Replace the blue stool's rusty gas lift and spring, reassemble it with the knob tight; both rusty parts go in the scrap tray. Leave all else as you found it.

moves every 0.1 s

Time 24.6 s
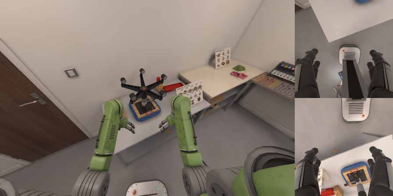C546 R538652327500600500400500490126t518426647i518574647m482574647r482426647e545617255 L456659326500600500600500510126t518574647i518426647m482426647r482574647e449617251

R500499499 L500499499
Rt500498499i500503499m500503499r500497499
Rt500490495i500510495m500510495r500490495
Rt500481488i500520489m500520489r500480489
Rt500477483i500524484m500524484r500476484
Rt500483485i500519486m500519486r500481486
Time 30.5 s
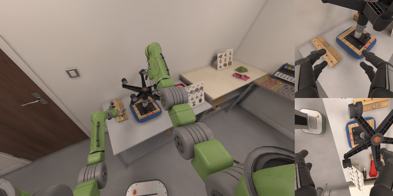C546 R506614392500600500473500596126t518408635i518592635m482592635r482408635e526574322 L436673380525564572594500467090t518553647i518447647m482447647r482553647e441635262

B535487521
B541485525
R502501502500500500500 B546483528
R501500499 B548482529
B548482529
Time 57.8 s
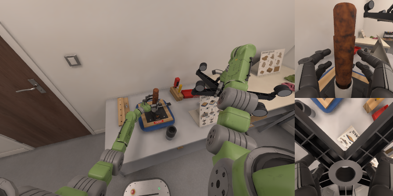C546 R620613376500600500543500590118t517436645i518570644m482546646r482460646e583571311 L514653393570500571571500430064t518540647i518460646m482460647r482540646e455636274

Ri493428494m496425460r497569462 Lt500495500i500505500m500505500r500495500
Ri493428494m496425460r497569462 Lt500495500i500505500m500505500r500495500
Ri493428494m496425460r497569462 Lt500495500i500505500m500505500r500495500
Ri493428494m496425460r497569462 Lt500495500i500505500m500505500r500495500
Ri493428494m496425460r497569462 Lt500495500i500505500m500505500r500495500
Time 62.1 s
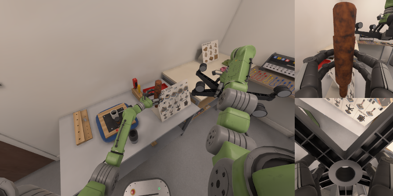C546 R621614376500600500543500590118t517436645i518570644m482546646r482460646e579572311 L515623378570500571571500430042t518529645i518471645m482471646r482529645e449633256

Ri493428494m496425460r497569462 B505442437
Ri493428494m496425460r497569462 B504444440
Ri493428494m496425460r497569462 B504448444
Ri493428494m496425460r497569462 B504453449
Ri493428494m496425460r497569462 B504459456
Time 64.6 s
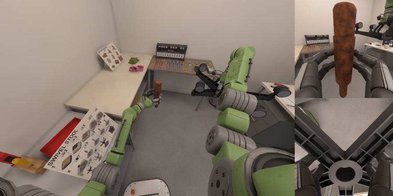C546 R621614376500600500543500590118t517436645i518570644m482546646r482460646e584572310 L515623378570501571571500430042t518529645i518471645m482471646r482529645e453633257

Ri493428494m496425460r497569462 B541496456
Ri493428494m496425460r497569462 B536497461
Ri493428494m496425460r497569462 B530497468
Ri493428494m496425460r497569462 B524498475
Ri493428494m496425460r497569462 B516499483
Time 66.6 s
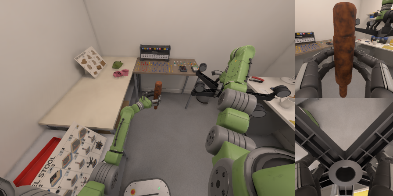C546 R620614376500600500543500590118t517436645i518570644m482546646r482460646e583572310 L515626375576509565565499424042t518529645i518471645m482471646r482529645e452632258

Ri493428494m496425460r497569462 L489517474487518513500
Ri493428494m496425460r497569462 L483519468486521516500
Ri493428494m496425460r497569462 L478520464486523518500
Ri493428494m496425460r497569462 L471519462488524519500
Ri493428494m496425460r497569462 L466518462489525520500
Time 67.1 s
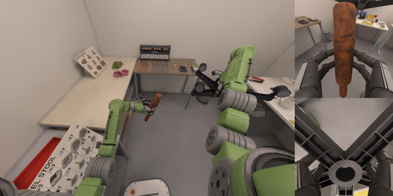C546 R620614376500600500543500590118t517436645i518570644m482546646r482460646e583572311 L505638357585546526532494406042t518529645i518471645m482471646r482529645e448626264

Ri493428494m496425460r497569462 L459516463491525521500
Ri493428494m496425460r497569462 L453515464493525521500
Ri493428494m496425460r497569462 L448513468495524521500
Ri493428494m496425460r497569462 L445511471496524521500
Ri493428494m496425460r497569462 L443507476498523521500
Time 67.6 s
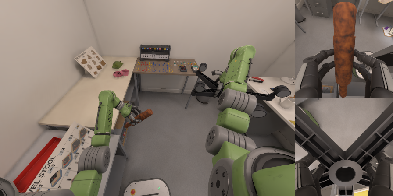C546 R621614376500600500543500590118t517436645i518570644m482546646r482460646e584572310 L479647340564576487493489401042t518529645i518471645m482471646r482529645e444615271

Ri493428494m496425460r497569462 L441506480499523520500
Ri493428494m496425460r497569462 L440504485501522520500
Ri493428494m496425460r497569462 L439502488502522519500
Ri493428494m496425460r497569462 L438499492503522519500
Ri493428494m496425460r497569462 L438498497504522518500
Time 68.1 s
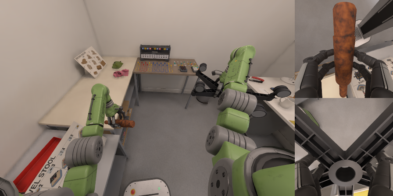C546 R621614376500600500543500590118t517436645i518570644m482546646r482460646e584572310 L447650335526593473461484409042t518529645i518471645m482471646r482529645e441598274

Ri493428494m496425460r497569462 L438496502506522518500
Ri493428494m496425460r497569462 L438494506507522517500
Ri493428494m496425460r497569462 L439492510508521517500
Ri493428494m496425460r497569462 L441491514510522516500
Ri493428494m496425460r497569462 L443489518511522516500e493521505
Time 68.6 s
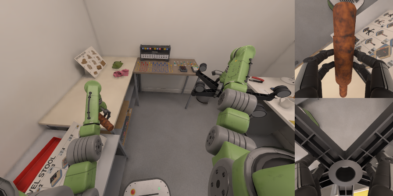C546 R621614376500600500543500590118t517436645i518570644m482546646r482460646e584572310 L415648341489598484434481427042t518529645i518471645m482471646r482529645e438603277

Ri493428494m496425460r497569462 L445486521512522515500
Ri493428494m496425460r497569462 L446483526514523515500
Ri493428494m496425460r497569462 L449481529515524514500
Ri493428494m496425460r497569462 L452479531516524513500e488515502
Ri493428494m496425460r497569462 L455476533517524512500
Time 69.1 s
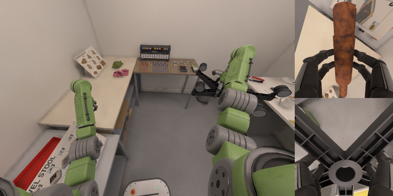C546 R621614376500600500543500590118t517436645i518570644m482546646r482460646e584572310 L389639358467593518414478454042t518528645i518471645m482471646r482529645e432613279

Ri493428494m496425460r497569462 L459472536519526511500
Ri493428494m496425460r497569462 L462469537521527510500
Ri493428494m496425460r497569462 L467466536522528508500
Ri493428494m496425460r497569462 L471463534523528506500
Ri493428494m496425460r497569462 L475459530524527504500
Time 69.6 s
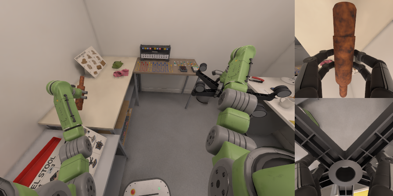C546 R621614376500600500543500590118t517436645i518570644m482546646r482460646e584572310 L372624379476573564403476491042t519528645i518471645m482471646r482529645e422615280

Ri493428494m496425460r497569462 L476457524524527503500
Ri493428494m496425460r497569462 L476456515522526501500
Ri493428494m496425460r497569462 L473457507520524499500
Ri493428494m496425460r497569462 L467460498517520498500
Ri493428494m496425460r497569462 L460467489513515498500
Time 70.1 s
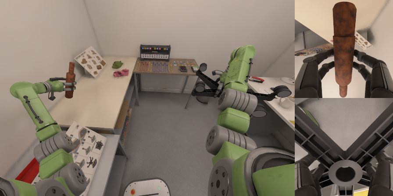C546 R621614376500600500543500590118t517436645i518570644m482546646r482460646e584572310 L359603386509547588406475523042t519528645i518471645m482471646r482529645e404607279

Ri493428494m496425460r497569462 L452477481508508499500
Ri493428494m496425460r497569462 L445486476503503500500
Ri493428494m496425460r497569462 L444495470498499501500
Ri493428494m496425460r497569462 L446501465495498502500
Ri493428494m496425460r497569462 L451509461492497502500
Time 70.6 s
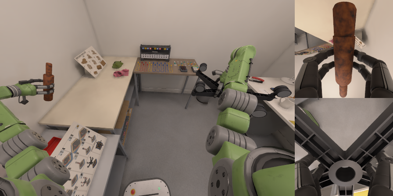C546 R621614376500600500543500590118t517436645i518570644m482546646r482460646e585572310 L335600375512547588407474527042t519528645i518471645m482471646r482529645e387593276

Ri493428494m496425460r497569462 L455514458490496503500
Ri493428494m496425460r497569462 L461520456488495504500
Ri493428494m496425460r497569462 L467523454487495504500
Ri493428494m496425460r497569462 L472527453486495504500
Ri493428494m496425460r497569462 L476529452486495504500
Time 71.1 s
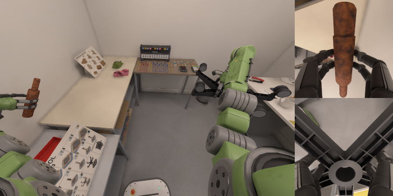C546 R621614376500600500543500590118t517436645i518570644m482546646r482460646e585572311 L313615350502567574407474526042t519528645i518471645m482471646r482529645e379589269

Ri493428494m496425460r497569462 L481531451485495504500
Ri493428494m496425460r497569462 L484531450485495504500
Ri493428494m496425460r497569462 L487533450484495504500
Ri493428494m496425460r497569462 L489533450484495505500
Ri493428494m496425460r497569462 L492534451484495505500
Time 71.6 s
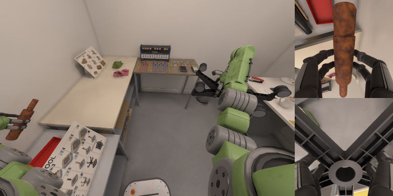C546 R621614376500600500543500590118t517436645i518570644m482546646r482460646e585572311 L305634324490585552407474524042t519528645i518471645m482471646r482529645e380596262

Ri493428494m496425460r497569462 L494535451484494504500
Ri493428494m496425460r497569462 L497536452485494504500
Ri493428494m496425460r497569462 L499538452485495504500
Ri493428494m496425460r497569462 L500540453485495504500
Ri493428494m496425460r497569462 L501542455485495504500
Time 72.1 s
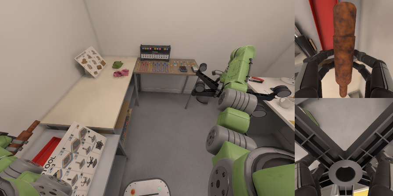C546 R621614377500600500543500590118t517436645i518570644m482546646r482460646e585572311 L303655299480595526406474522042t519528645i518471645m482471646r482529645e385609256

Ri493428494m496425460r497569462 L503545459486496503500
Ri493428494m496425460r497569462 L504547463487496503500
Ri493428494m496425460r497569462 L504548471490497503500
Ri493428494m496425460r497569462 L504547478493498502500
Ri493428494m496425460r497569462 L503538487496499501500
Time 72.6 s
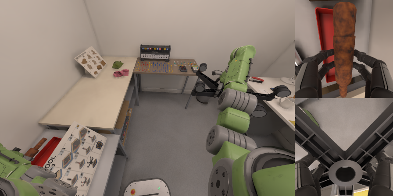C546 R621614377500600500543500590118t517436645i518570644m482546646r482460646e585572311 L304679284475597508406474522042t518528645i518471645m482471646r482529645e392620253

Ri493428494m496425460r497569462 L501525494498499501500
Ri493428494m496425460r497569462 L500511498
Ri493428494m496425460r497569462 L501502499
Ri493428494m496425460r497569462
Ri493428494m496425460r497569462
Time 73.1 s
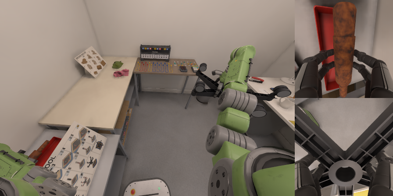C546 R621614377500600500543500590118t517436645i518570644m482546646r482460646e585572311 L304687283475597505406474522042t518528645i518471645m482471646r482529645e392622253

Ri493428494m496425460r497569462 L500498498
Ri493428494m496425460r497569462 L501505497
Ri493428494m496425460r497569462 L502513495
Ri493428494m496425460r497569462 L502519495
Ri493428494m496425460r497569462 L501521497
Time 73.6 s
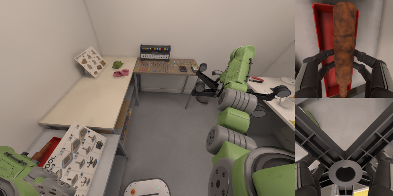C546 R621614377500600500543500590118t517436645i518570644m482546646r482460646e585572311 L305692282475597505406474522042t518528645i518471645m482471646r482529645e393623252

Ri493428494m496425460r497569462 L500520499
Ri493428494m496425460r497569462 L500518499
Ri493428494m496425460r497569462 L500512499
Ri493428494m496425460r497569462 L501507498
Ri493428494m496425460r497569462 L501502498
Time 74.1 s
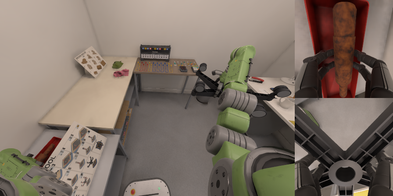C546 R621614377500600500543500590118t517436645i518570644m482546646r482460646e585572311 L305702282475597505406474522042t518528645i518471645m482471646r482529645e391623253

Ri493428494m496425460r497569462
Ri493428494m496425460r497569462
Ri493428494m496425460r497569462
Ri493428494m496425460r497569462 L499503499t500461481i501553469m501553469r501448469
Ri493428494m496425460r497569462 Lt500485496i500521494m500521494r500479494
Ri493428494m496425460r497569462 Lt500501500i500500501m500500501r500500501
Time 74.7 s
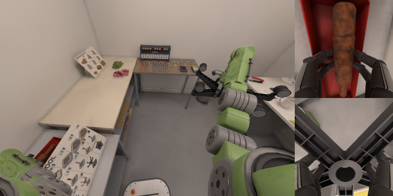C546 R621614377500600500543500590118t517436645i518570644m482546646r482460646e585572311 L304703282474596506406474522043t518529645i518469646m482470647r482529646e390622253

Ri493428494m496425460r497569462 Lt500502500i500499500m500500499r500501500
Ri493428494m496425460r497569462 Lt500502500i500500499m500500499r500502500
Ri493428494m496425460r497569462 Lt500502500i500500499m500500499r500503500
Ri493428494m496425460r497569462 Lt500503500i500498499m500498499r500505500
Ri493428494m496425460r497569462 Lr500507500
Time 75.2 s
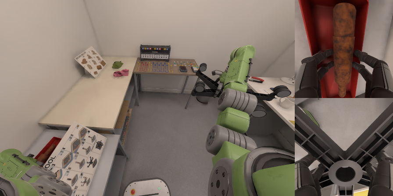C546 R621614377500600500543500590118t517436645i518570644m482546646r482460646e584572311 L304703282474597505406474522049t518532645i518467646m482467647r482529646e390622253

Ri493428494m496425460r497569462 Lt500501500m500498499r500508500
Ri493428494m496425460r497569462 Lr500509500
Ri493428494m496425460r497569462 Li500498499r500510500
Ri493428494m496425460r497569462 Lt500502500r500511501
Ri493428494m496425460r497569462 Li500497500m500497499r500512501
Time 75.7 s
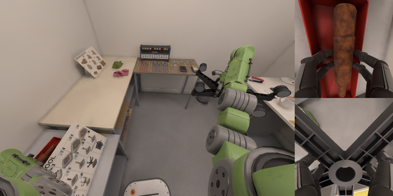C546 R621614377500600500543500590118t517436645i518570644m482546646r482460646e584572311 L304703282474597505406474522049t518532645i518467645m482467646r482529645e390623253

Ri493428494m496425460r497569462
Ri493428494m496425460r497569462 Lr500513501
Ri493428494m496425460r497569462 Lr500514502
Ri493428494m496425460r497569462 Lt500503500i500496500m500496499r500515502
Ri493428494m496425460r497569462 Lr500516502
Ri493428494m496425460r497569462 Lr500517501
Ri493428494m496425460r497569462 Lt500503501m500495499r500518501
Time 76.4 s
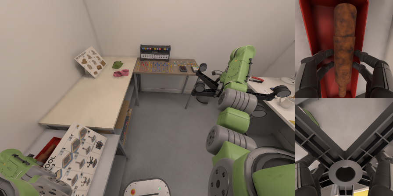C546 R621614377500600500543500590118t517436645i518570644m482546646r482460646e584572311 L304703282475597505406474522049t518533644i518467646m482468646r482530645e390622253

Ri493428494m496425460r497569462 Li500495500
Ri493428494m496425460r497569462 Lm500494499r500519501
Ri493428494m496425460r497569462 Li500494500r500520501
Ri493428494m496425460r497569462 Lm500493500
Ri493428494m496425460r497569462 Lr500521501
Ri493428494m496425460r497569462 Lm500492500r500522501
Ri493428494m496425460r497569462 Li500493500m500492500
Ri493428494m496425460r497569462 Lm500491500r500523501
Ri493428494m496425460r497569462
Ri493428494m496425460r497569462 Lr500524500
Ri493428494m496425460r497569462 Li500492500m500490500r500525500
Ri493428494m496425460r497569462 Lt500503500
Ri493428494m496425460r497569462 Lr500526500
Ri493428494m496425460r497569462 Lm500490500
Ri493428494m496425460r497569462 Li500491500m500489500r500527500
Ri493428494m496425460r497569462 Lr500528500
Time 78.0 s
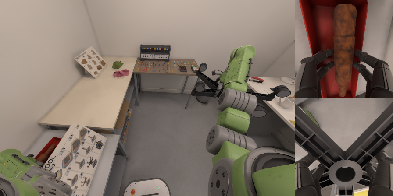C546 R621614377500600500543500590118t517436645i518570644m482546646r482460646e584572311 L304703282475597506406474522050t518533645i518467646m482468646r482531646e390622253

Ri493428494m496425460r497569462
Ri493428494m496425460r497569462 Lm500489500r500529500
Ri493428494m496425460r497569462 Lt500502500
Ri493428494m496425460r497569462 Li500490500m500488499r500530499
Ri493428494m496425460r497569462 L500500499
Ri493428494m496425460r497569462 L500494499i500490501r500531499
Ri493428494m496425460r497569462 L500487499t500501501m500488500
Ri493428494m496425460r497569462 L499475499m500488500
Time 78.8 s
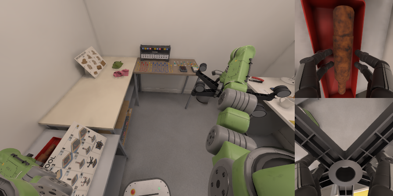C546 R621614377500600500543500590118t517436645i518570644m482546646r482460646e584572311 L304700282475597505406474522058t518535645i518461647m482463646r482540646e391623253

Ri493428494m496425460r497569462 L498465498t500499500m500492500
Ri493428494m496425460r497569462 L498454494i500504499m500502500r500487500
Ri493428494m496425460r497569462 L500447489t500501501i500506500m500507501r500478501
Ri493428494m496425460r497569462 L501443485t500502501r500479501e501495495
Ri493428494m496425460r497569462 L501442482t500502501e497492495
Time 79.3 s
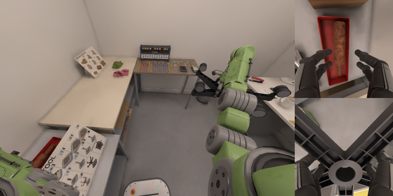C546 R621614377500600500543500590118t517436645i518570644m482546646r482460646e584572311 L305676279474596506406473522057t519535646i518462647m482461647r482541646e394622251

Ri493428494m496425460r497569462 L500442480m500502500e494489495
Ri493428494m496425460r497569462 L500442479
Ri493428494m496425460r497569462 L500443478
Ri493428494m496425460r497569462 L500444477
Ri493428494m496425460r497569462 L501447478
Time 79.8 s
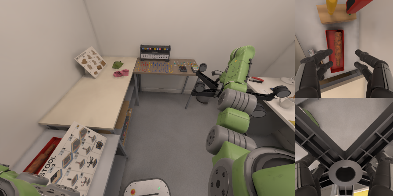C546 R621614377500600500543500590118t517436645i518570644m482546646r482460646e584572311 L306646269474596506406473522056t519536646i518463647m482463647r482537647e391615247

Ri493428494m496425460r497569462 L501452480
Ri493428494m496425460r497569462 L500463484
Ri493428494m496425460r497569462 L499475489
Ri493428494m496425460r497569462 L499488494
Ri493428494m496425460r497569462
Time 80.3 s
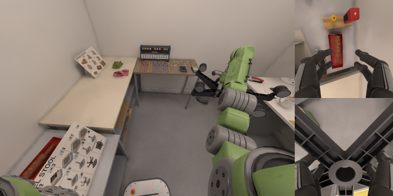C546 R621614377500600500543500590118t517436645i518570644m482546646r482460646e584572311 L306629263474596506406474522056t519536646i518463647m482463647r482537647e388606245

Ri493428494m496425460r497569462
Ri493428494m496425460r497569462 L499500498
Ri493428494m496425460r497569462
Ri493428494m496425460r497569462 B497501500
Ri493428494m496425460r497569462 B490502500
Ri493428494m496425460r497569462 B483503500
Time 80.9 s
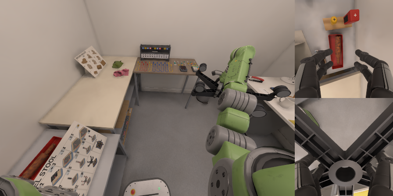C546 R621615376500600500543500591118t517436645i518570644m482546646r482460646e584572310 L306629262474597505406474522056t519536646i518463647m482463647r482537647e388606244

Ri493428494m496425460r497569462 B476504500
Ri493428494m496425460r497569462 B469506500
Ri493428494m496425460r497569462 B462507500
Ri493428494m496425460r497569462 B456508500
Ri493428494m496425460r497569462 B451509500
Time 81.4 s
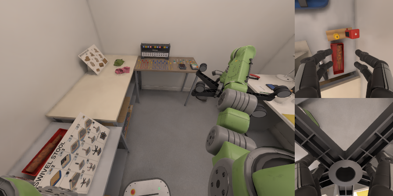C546 R621614376500600500543500590118t517436645i518570644m482546646r482460646e585572313 L306629262474597505406474522056t519536646i518463647m482463647r482537647e388606247

Ri493428494m496425460r497569462 B446510500
Ri493428494m496425460r497569462 B441511500
Ri493428494m496425460r497569462 B437511500
Ri493428494m496425460r497569462 B434512500
Ri493428494m496425460r497569462 B431512500
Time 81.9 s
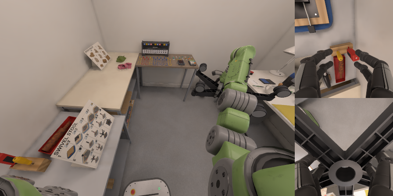C546 R621614376500600500543500590118t517436645i518570644m482546646r482460646e585572314 L306629262474597505406474522056t519536646i518463647m482463647r482537647e388606248

Ri493428494m496425460r497569462 B429513500
Ri493428494m496425460r497569462 B427513500
Ri493428494m496425460r497569462 B426514500
Ri493428494m496425460r497569462 B426514500
Ri493428494m496425460r497569462 B427514500
